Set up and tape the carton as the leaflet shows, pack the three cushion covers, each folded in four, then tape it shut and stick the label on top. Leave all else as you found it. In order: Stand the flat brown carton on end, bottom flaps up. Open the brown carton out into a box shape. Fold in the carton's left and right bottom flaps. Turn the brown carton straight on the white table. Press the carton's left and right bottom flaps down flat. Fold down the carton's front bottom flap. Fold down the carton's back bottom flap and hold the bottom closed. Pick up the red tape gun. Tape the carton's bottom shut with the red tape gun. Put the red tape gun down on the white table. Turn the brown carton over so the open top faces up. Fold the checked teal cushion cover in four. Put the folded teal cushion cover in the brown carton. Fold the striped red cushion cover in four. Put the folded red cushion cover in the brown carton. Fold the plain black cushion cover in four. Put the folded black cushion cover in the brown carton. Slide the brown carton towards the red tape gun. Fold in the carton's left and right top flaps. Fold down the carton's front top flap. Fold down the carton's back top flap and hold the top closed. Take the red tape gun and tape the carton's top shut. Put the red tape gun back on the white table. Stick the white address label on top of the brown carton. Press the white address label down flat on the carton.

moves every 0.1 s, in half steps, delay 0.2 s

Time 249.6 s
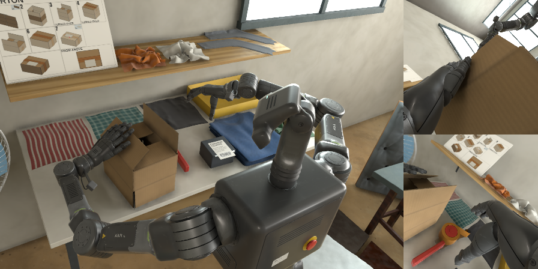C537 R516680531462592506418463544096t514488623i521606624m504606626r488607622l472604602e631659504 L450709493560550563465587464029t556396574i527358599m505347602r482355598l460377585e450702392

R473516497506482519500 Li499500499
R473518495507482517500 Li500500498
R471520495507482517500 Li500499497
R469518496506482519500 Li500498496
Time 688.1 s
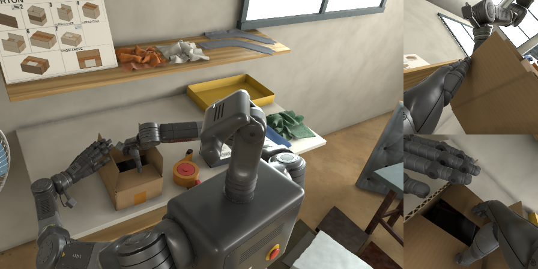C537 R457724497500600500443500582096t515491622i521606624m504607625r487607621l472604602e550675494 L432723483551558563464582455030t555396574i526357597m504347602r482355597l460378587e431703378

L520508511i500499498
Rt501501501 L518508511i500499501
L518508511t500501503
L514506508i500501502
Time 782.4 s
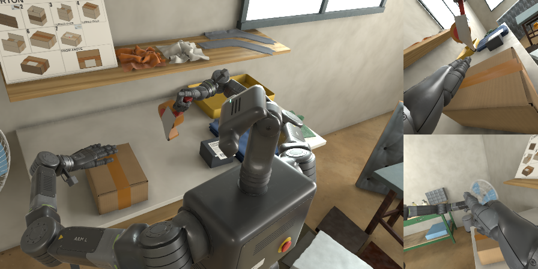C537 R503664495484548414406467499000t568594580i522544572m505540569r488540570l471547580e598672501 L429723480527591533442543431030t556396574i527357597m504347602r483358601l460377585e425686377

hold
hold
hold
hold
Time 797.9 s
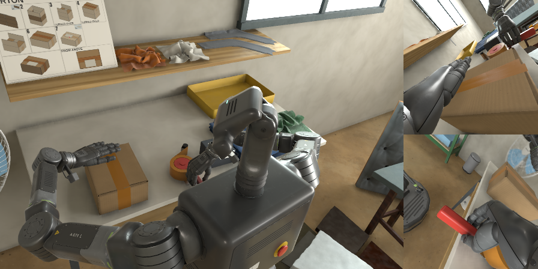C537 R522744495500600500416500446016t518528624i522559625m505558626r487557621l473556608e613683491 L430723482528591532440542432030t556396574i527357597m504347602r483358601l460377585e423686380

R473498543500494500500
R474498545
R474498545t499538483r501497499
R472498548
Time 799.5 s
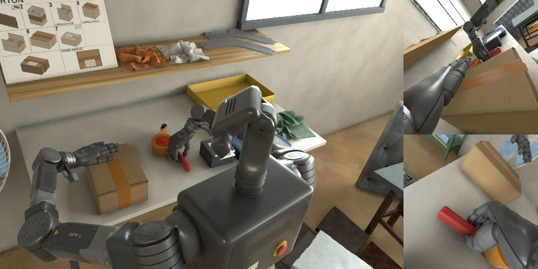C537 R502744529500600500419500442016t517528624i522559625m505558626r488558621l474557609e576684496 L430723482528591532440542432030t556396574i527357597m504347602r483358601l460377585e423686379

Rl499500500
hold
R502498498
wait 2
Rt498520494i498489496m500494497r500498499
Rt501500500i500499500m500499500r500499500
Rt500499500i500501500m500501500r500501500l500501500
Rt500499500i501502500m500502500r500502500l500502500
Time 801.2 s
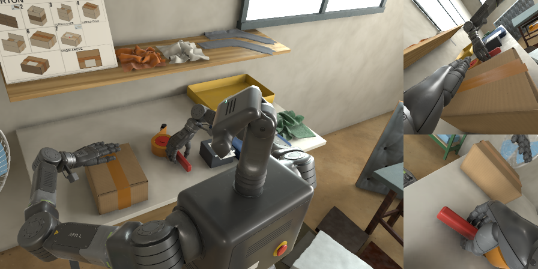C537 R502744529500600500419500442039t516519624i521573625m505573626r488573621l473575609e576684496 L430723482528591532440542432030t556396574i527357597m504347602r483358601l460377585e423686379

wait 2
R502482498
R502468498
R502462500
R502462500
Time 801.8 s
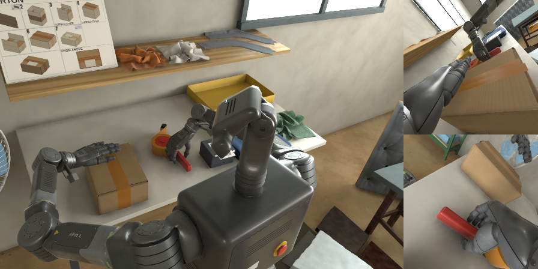C537 R502743529500600500419500442039t515520625i521574625m504574625r488574621l473576609e577684496 L430723482528591532440542432030t556396574i527357597m504347602r483358601l460377585e423686379

R500462498
R501464496500502502500
R507466493501506504500e527486505
R514466489501510508500
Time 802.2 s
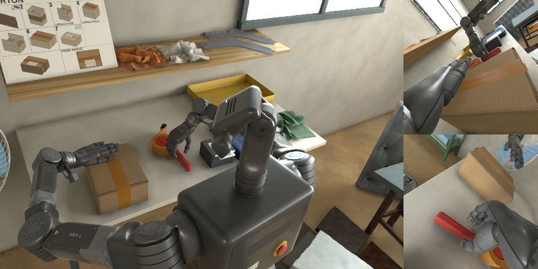C537 R502734529500600500419500442039t515520625i521574625m504574625r488574621l473576609e579680498 L430723482528591532440542432030t556396574i527357597m504347602r483358601l460377585e423686379

R524458486502516514500
R531452480504520520500
R535454477504522522500
R535462477504524522500
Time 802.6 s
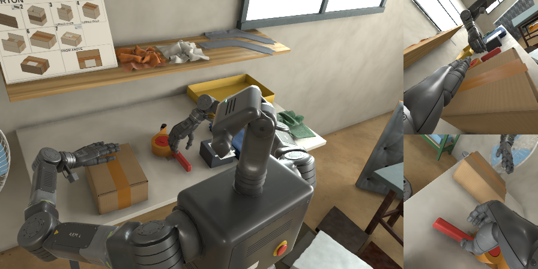C537 R504728528495600502415496448039t515520625i521574625m504574625r488574621l473576609e589679498 L430723482528591532440542432030t556396574i527357597m504347602r483358601l460377585e423686379

R535472477504524522500
R535480479504522520500
R537486479504522520500
R537488479506524521500
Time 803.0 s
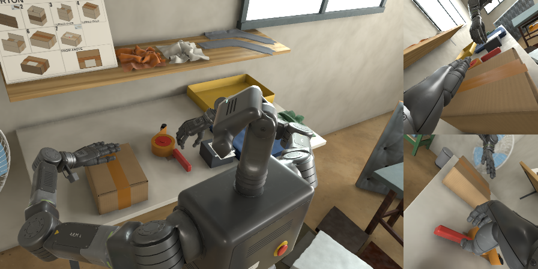C537 R511720523480598508409484463039t515520625i521574625m504574625r488574621l473576609e609678494 L430723482528591532440542432030t556396574i527357597m504347602r483358601l460377585e423686379

R539490479506524521500
R539488481504522522500
R539490481504522520500
R537492481504522520500
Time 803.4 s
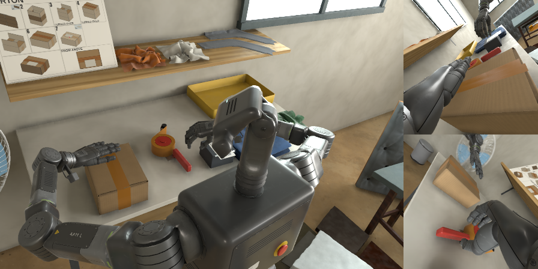C537 R519717519466592517407469480039t515520625i521574625m504574625r488574621l473576609e630674485 L430723482528591532440542432030t556396574i527357597m504347602r483358601l460377585e423686380

R538494483504522522500
R538494483506522519500
R528496487504516513500
R515496491502508510500
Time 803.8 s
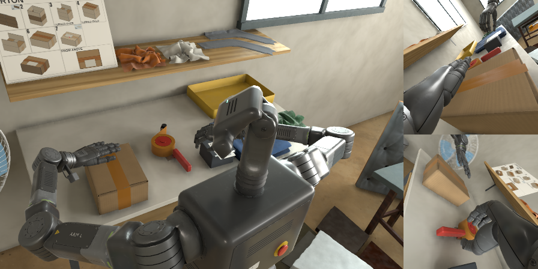C537 R527715516456586526411456494039t515520625i521574625m504574625r488574621l473576609e641665477 L430723482528591532440542432030t556396574i527357597m504347602r483358601l460377585e423686380

R509498494501506506500
R509498494501506504500
R507498495501506506500e508500490 Le500502500
R507498495501506506500e510510486
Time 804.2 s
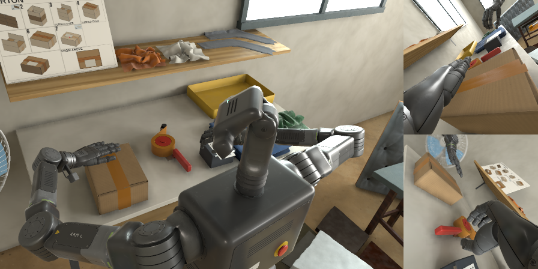C537 R531715515453583531413450500039t515520625i521574625m504574625r488574621l473576609e643663475 L430723482528591532440542432030t556396574i527357597m504347602r483358601l460377585e423686380

R511500492501506506500e512510486
R511496494503506506500
R513498492501508508500
R517498493502510510500
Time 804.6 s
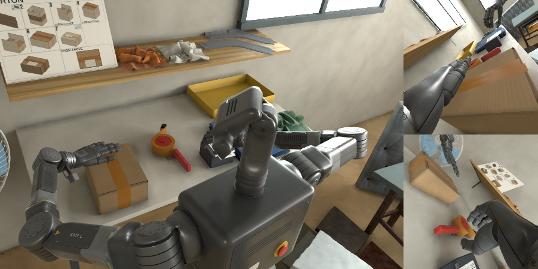C537 R532715514451580534415447503039t515520625i521574625m504574625r488574621l473576609e645663473 L430723482528591532440542432030t556396574i527357597m504347602r483358601l460377585e423686380

R519498492504512509500
R521500492504512509500
R525502489502516514500
R531504490503520516500
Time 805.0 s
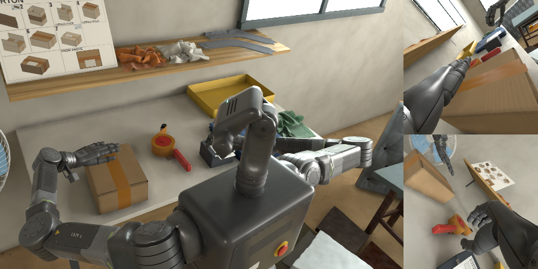C537 R536715513448576539419441508039t515520625i521574625m504574625r488574621l473576609e649668467 L430723482528591532440542432030t556396574i527357597m504347602r483358601l460377585e423686380

R521500494
R508498497503504504500
hold
hold
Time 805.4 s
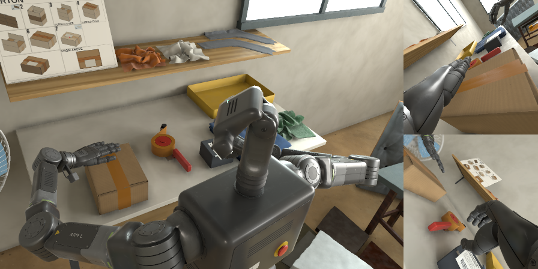C537 R541715512446571546426434515039t515520625i521574625m504574625r488574621l473576609e653678455 L430723482528591532440542432030t556396574i527357597m504347602r483358601l460377585e423686380

R513504496501510508500
R529508491503520516500
R536512487504522522500
R535512490506522521500
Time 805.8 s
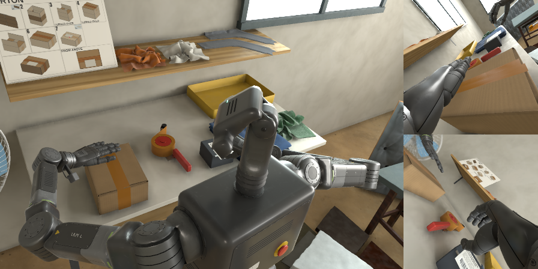C537 R543716512446568549430431519039t515520625i521574625m504574625r488574621l473576609e654686446 L430723482528591532440542432030t556396574i527357597m504347602r483358601l460377585e423686380

R533516492506524519500
R530516495506524519500
R528518495504524522500
R526520495504524522500
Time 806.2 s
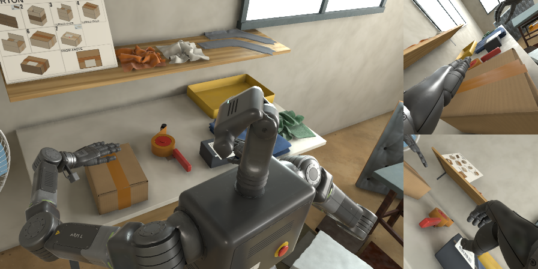C537 R550718511446559560443422525039t515520625i521574625m504574625r488574621l473576609e645708422 L430723482528591532440542432030t556396574i527357597m504347602r483358601l460377585e423686380

R522522498504524520500
R520522500504522520500e385536436
R519524503504522522500e391524451
R517524503506522519500e401516461
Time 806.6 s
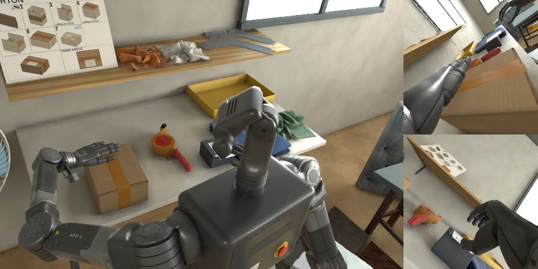C537 R555722510449548571461413531039t515520625i521574625m504574625r488574621l473576609e617725398 L430723482528591532440542432030t556396574i527357597m504347602r483358601l460377585e423686380

R513522502503520516500e422510473
R509518503502514512500e447504485
R505510503501508506500e475502494
hold
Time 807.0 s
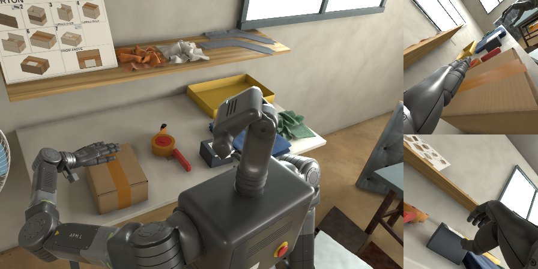C537 R559727511455539581480408533039t515520625i521574625m504574625r488574621l473576609e594729389 L430723482528591532440542432030t556396574i527357597m504347602r483358601l460377585e423686380

hold
R500498500
hold
hold
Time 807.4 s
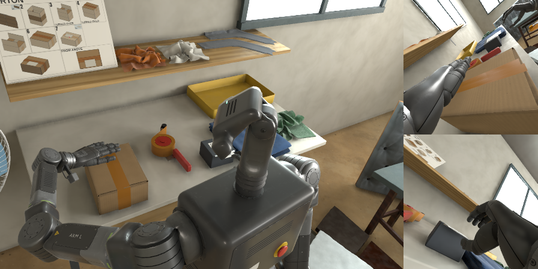C537 R560728511456538582482407533039t515520625i521574625m504574625r488574621l473576609e593729389 L430723482528591532440542432030t556396574i527357597m504347602r483358601l460377585e423686380

hold
hold
R500500502
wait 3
R500498500e510498500
Re531496503
Re546494506
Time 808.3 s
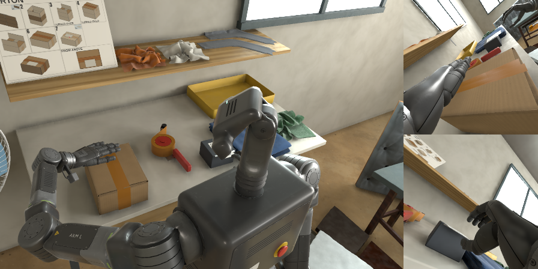C537 R559728511456538582482407533039t515520625i521574625m504574625r488574621l473576609e593729389 L430723482528591532440542432030t556396574i527357597m504347602r483358601l460377585e423686380

Re548492508
Re544492508
Re540492509
Rt500503500i500498500m500498500r500498500l500497500e534492510
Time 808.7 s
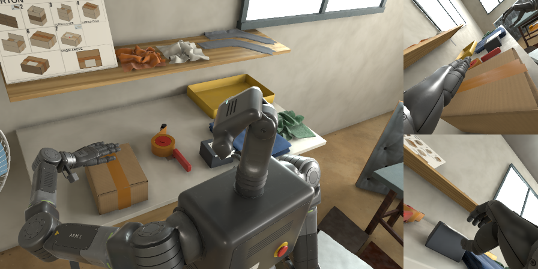C537 R559728511456538582482407533039t515520625i521574625m504574625r488574621l473576609e602728390 L430723482528591532440542432030t556396574i527357597m504347602r483358601l460377585e423686380

R500502500505500503500t500505500i500495500m500496500r500496500l500495500 L498498500
R500506500509500506500m500496500r500496500e484506503 L496496499
R499508504516500509500t500508499i500496500m500499500 L489494496498498500500
R495508507522500510500t500501500i500499500m500499500e468516516 L484494493496496503500
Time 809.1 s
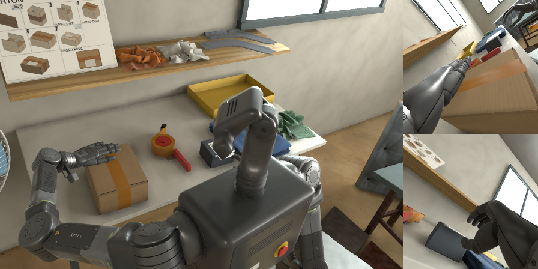C537 R559728511456534583484406530031t515524625i521569625m504570625r488570621l473572609e606728392 L429723481528591532440542432030t556396574i527357597m504347602r483358601l460377585e423686380

R492510514523500512500e470516526 L478494490496496503500
R491510518521502513500m500499500e470518534 L473494487496494503500
R490510522516502509500e470516534 L469492485494494503500
R488510525511500506500e474514533 L469494485495494505500
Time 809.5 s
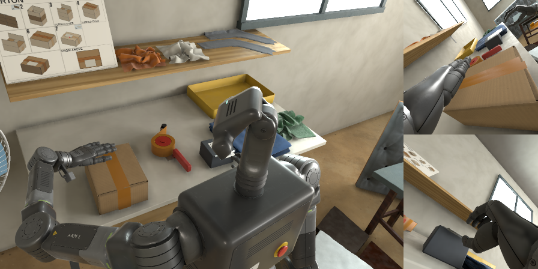C537 R558729513454519587491402516028t515526624i521568625m504569625r488570621l473571609e601730395 L426722480526592531441540430030t556396574i527357597m504347602r483358601l460377585e422685379

R488506525 L469492487495494505500
R488504525 L469494485494492503500
R489504526500500500500 L469494485494492503500
R487504529 L471494485495494505500
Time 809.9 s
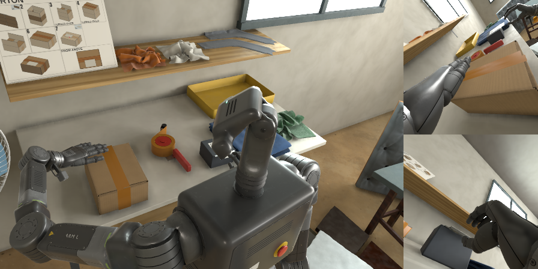C537 R555731519454511588495401509029t515525624i521568625m504569625r488570621l473571609e595733403 L418721476521594528444535425030t556396574i527357597m504347602r483358601l460377585e420682376

R488502525 L475496488497496505500
R493502518 L482496493496496503500
R497500509 L491498496
hold
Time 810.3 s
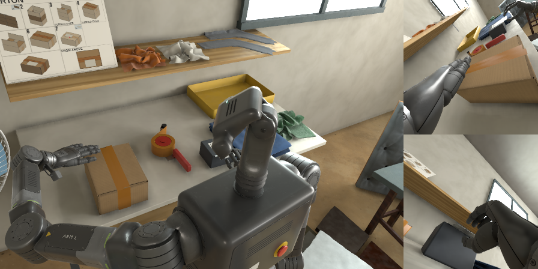C537 R553732524454510588495401509029t515525624i521568625m504569625r488570621l473571609e592735408 L412720474518595526446531422030t556396574i527357597m504347602r483358601l460377585e419680374

hold
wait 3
L503498504
hold
hold
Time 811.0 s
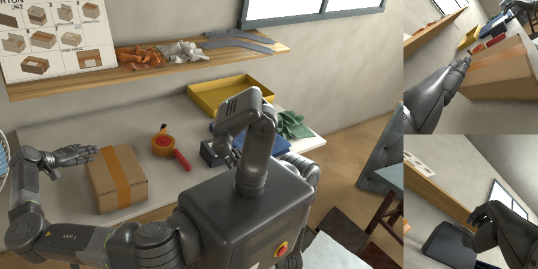C537 R553732525454511588495401509029t515525624i521568625m504569625r488570621l473571609e592735409 L412720473518595525446531422030t556396574i527357597m504347602r483358601l460377585e419680374

hold
R500500502
R499500504
hold
hold
